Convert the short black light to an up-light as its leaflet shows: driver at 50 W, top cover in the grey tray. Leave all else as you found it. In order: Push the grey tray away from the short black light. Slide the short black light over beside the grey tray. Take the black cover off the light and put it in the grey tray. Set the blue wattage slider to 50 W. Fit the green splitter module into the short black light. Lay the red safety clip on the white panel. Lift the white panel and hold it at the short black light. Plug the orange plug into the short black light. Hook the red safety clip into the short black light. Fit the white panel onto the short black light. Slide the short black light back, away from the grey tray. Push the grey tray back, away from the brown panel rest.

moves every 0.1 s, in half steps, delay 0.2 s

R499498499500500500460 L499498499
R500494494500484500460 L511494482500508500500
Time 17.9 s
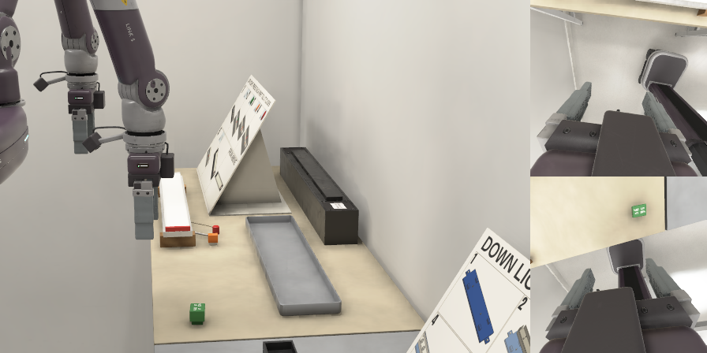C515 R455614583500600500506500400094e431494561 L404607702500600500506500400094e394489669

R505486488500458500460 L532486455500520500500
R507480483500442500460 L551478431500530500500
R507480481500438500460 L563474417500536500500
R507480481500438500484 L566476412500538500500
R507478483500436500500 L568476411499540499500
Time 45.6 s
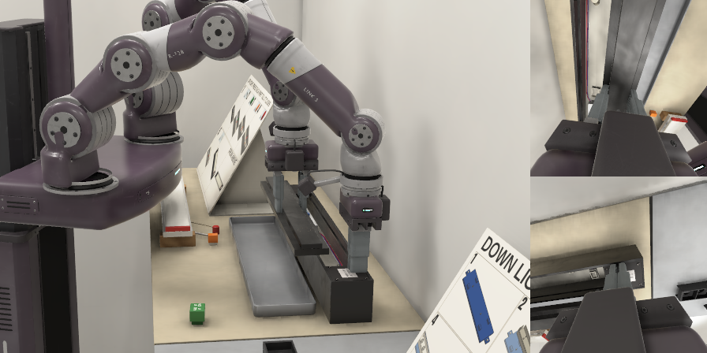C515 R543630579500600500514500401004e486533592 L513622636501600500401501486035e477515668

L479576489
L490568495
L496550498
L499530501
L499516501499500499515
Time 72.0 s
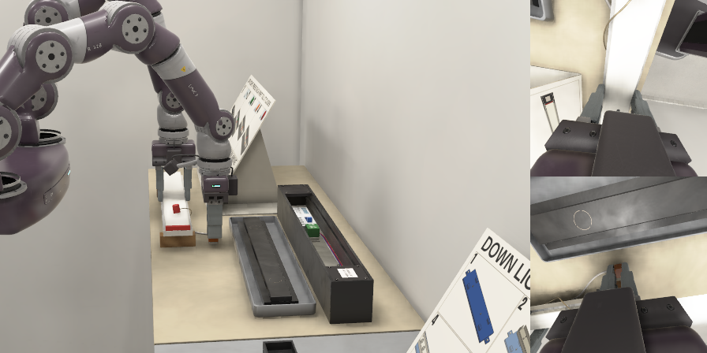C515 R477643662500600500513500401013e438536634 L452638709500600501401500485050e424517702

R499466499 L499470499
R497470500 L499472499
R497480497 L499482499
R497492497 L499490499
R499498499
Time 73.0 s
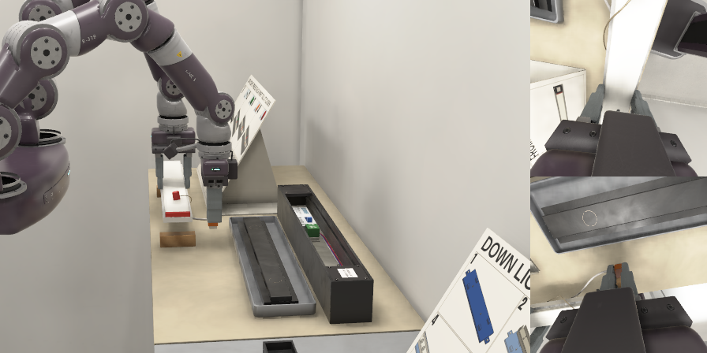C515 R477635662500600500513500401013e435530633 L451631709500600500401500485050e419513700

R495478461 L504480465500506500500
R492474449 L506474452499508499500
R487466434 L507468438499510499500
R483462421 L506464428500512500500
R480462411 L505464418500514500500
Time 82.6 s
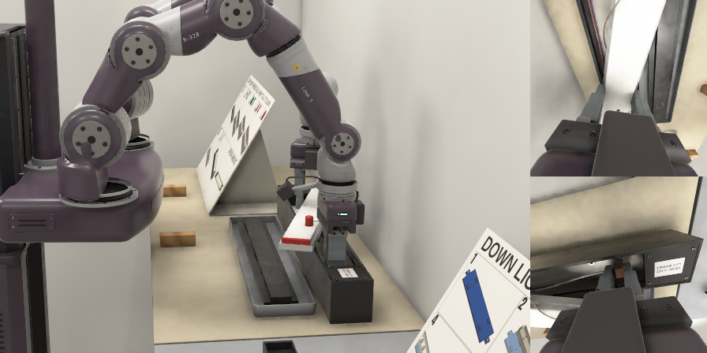C515 R534637595500600499514499401021e490525592 L528624649500600500402500520050e479520666

R497492500
R497468500
R499440501501500499500
R497420503
R495414507500504500500
R487434522500520500500
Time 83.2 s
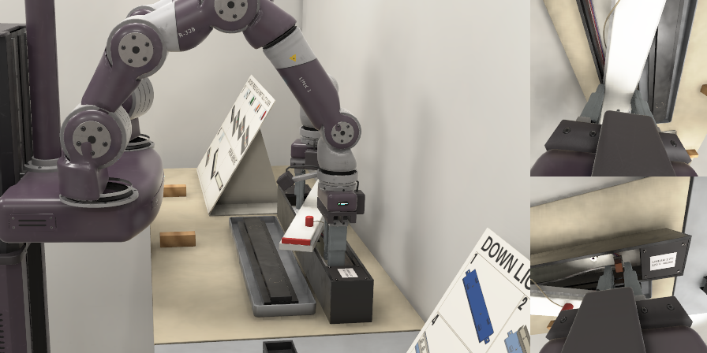C515 R534630595500600499514499401021e487521592 L528625649500600500402500520050e479520666

R482460537500536500510
R476482548500546503500
R471492555501552501500
R468496555500552500500
R468496555500552500500
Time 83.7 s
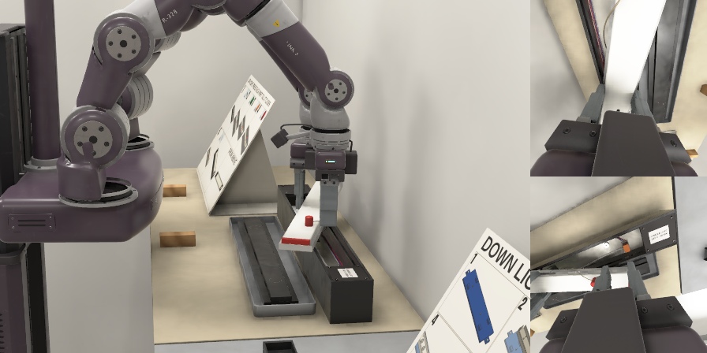C515 R530615602500600499490499401031e478513595 L528625649500600500402500520050e479520666

R473496548500548500500
R478498541500538500500
R487498525500522500500
R494498508503508500500
R499498501503502500500
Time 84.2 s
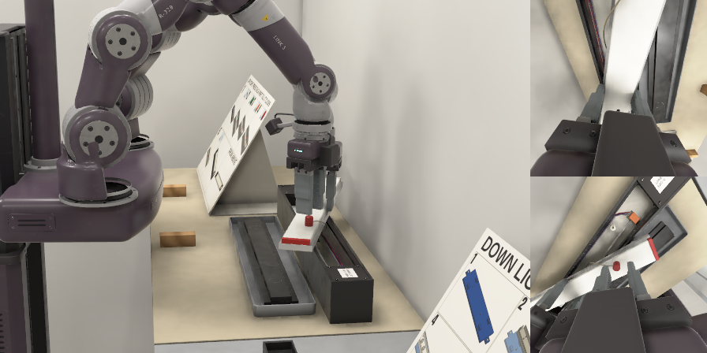C515 R523615616500600499447499415031e473511601 L528624649500600500402500520050e479520666

hold
R497498500
hold
R497502500500500500503
R499516499500502500500
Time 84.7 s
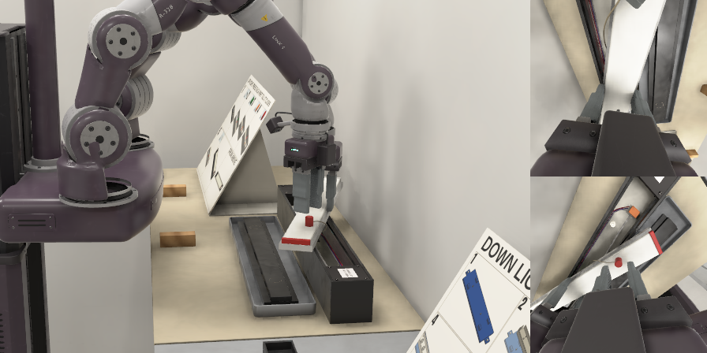C515 R523615617500600500444500417031e473511601 L528625649500600500402500520050e479520666

R499530499500502500497
R500524500500502500500
R499510501
R497502500
hold
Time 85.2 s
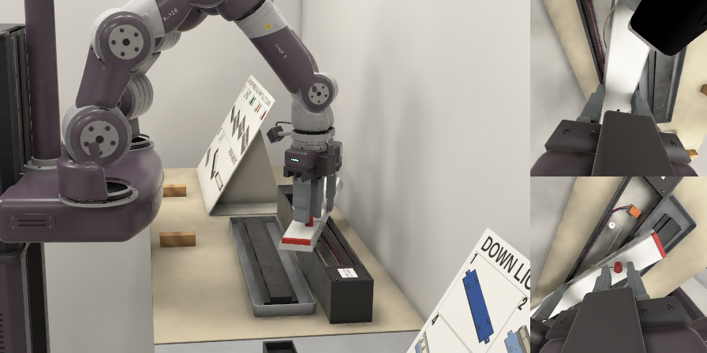C515 R523620617499600500443500418030e476513602 L528625649500600500402500520050e479520666

hold
R499498501499500499470
hold
R497498500
hold
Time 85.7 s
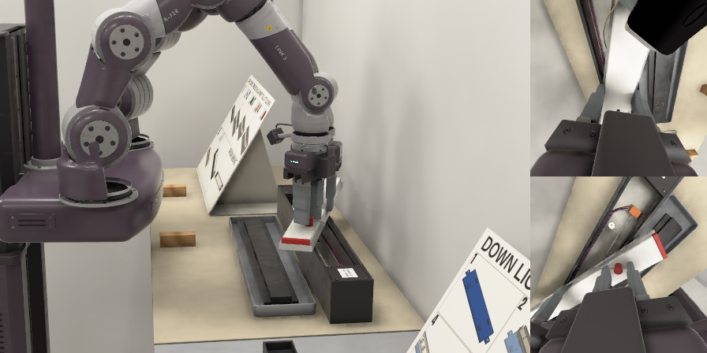C515 R523620617500600500442500418018e476513602 L528625649500600500402500520050e479520666

hold
R501492501
R506486500
R503488500
R500494500
hold
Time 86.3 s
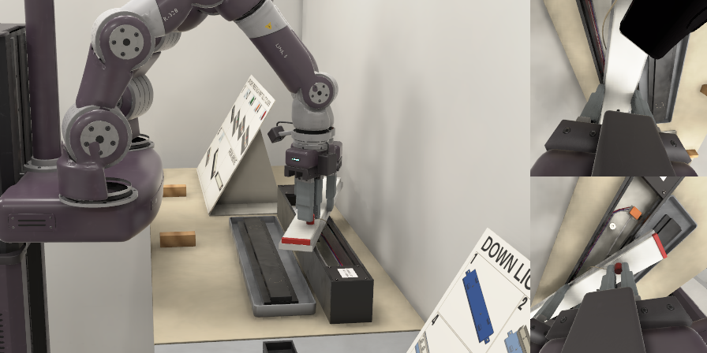C515 R524619617500600499442500418013e476513602 L528625649500600500402500520050e479520666

hold
hold
R510498496501484501500 L499496499
R523498493503468500500 L499496496
R529500490501464499500 L499498493
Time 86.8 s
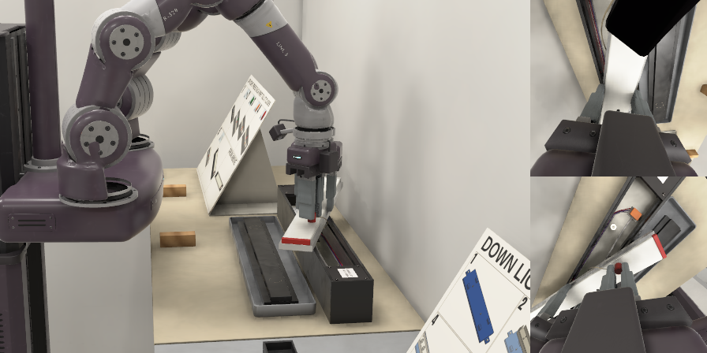C515 R524618616500600499444499417013e476513602 L528624649500600500402500520050e479520666

R528504486499464499500 L499500493
R526506485499462499500 L498500494
R524510484501462499500 L496498493500502500500
R519514486501462499500 L498498491
R517518483500462500500 L499498493
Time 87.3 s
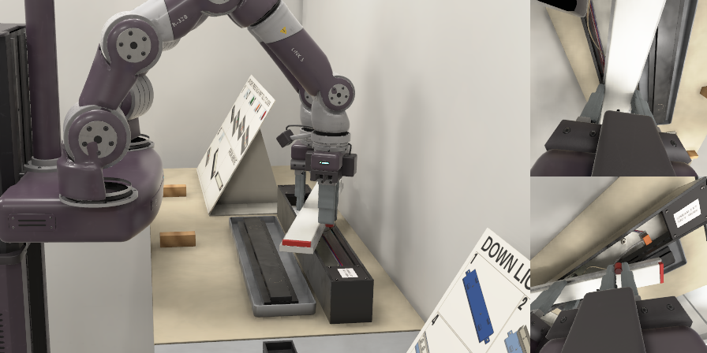C515 R532620613500600500476500403013e481516601 L528625648500600500402500520050e479521665

R511524482500462500500 L499498493
R505528482499466499500 L498498494
R500528484499478499500 L498498494
R498524489500488500500 L496498496
R498514494
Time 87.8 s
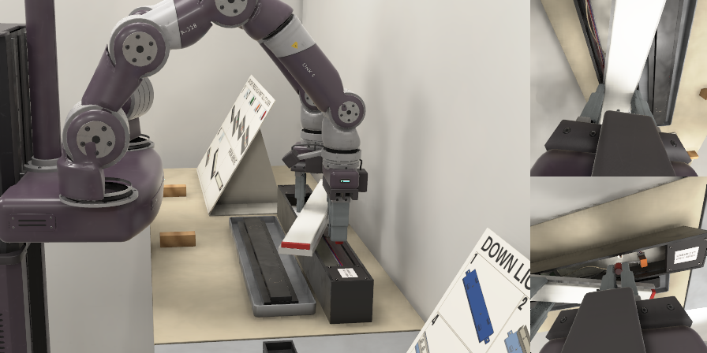C515 R536627608500600500510500401013e486521599 L528625645500600500402500520050e479521664

hold
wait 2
R497500500
R497502500
R497504500
R497506500
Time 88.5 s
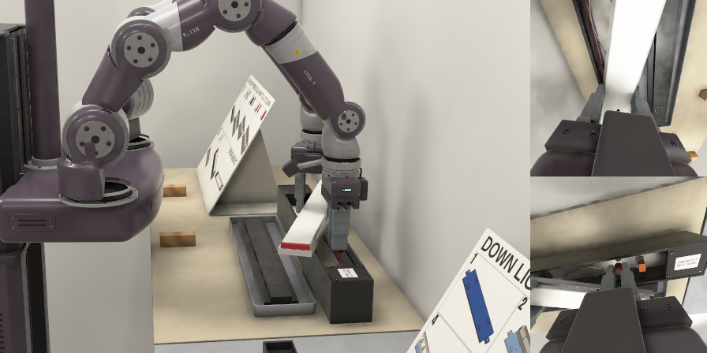C515 R536630607499600500514500401013e488522598 L528625645500600500402500520050e479522664

R497506500
R499506501
R499508501
R497508500
R497508500
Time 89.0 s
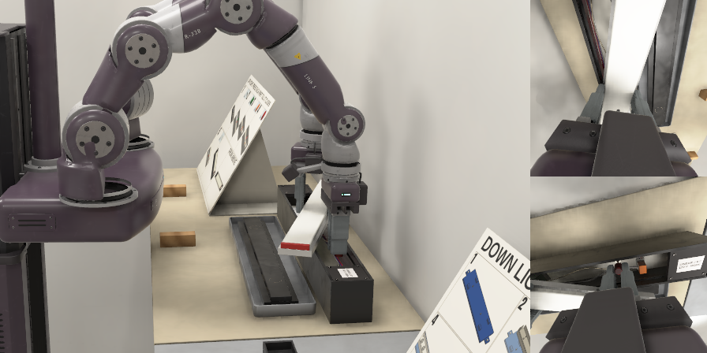C515 R536632607499600500514500401013e489524598 L528625645500600500402500520050e479522664

R499508501
R499508501
R499506501
R497506500
R497508500
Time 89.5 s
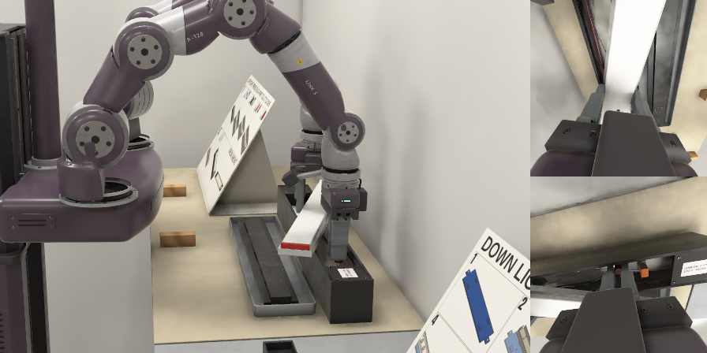C515 R536635607499600500514500401013e490525599 L528625645500600500402500520050e479522664

R497508500
R497508500
R499508499
R499508499
R499510499
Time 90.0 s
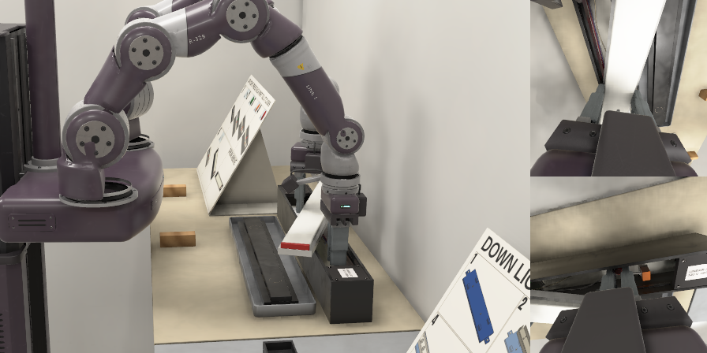C515 R536637607499600500514500401013e491527599 L528625645500600500402500520050e479522664

hold
L501498499
hold
hold
hold
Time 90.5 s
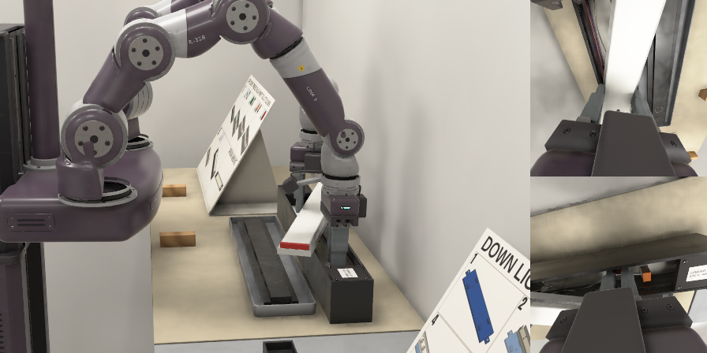C515 R536637607499600500514500401013e491527599 L527625645500600500402500520050e479522663

R497504500
R497498500500500500514
R496496501500500500508
hold
hold
R499498501
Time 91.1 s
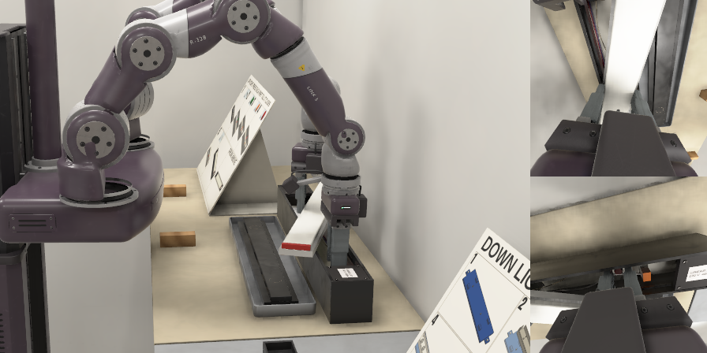C515 R536637607499600500513500401021e491527599 L528625645500600500402500520050e479522664

hold
hold
hold
R497492500
R497466500
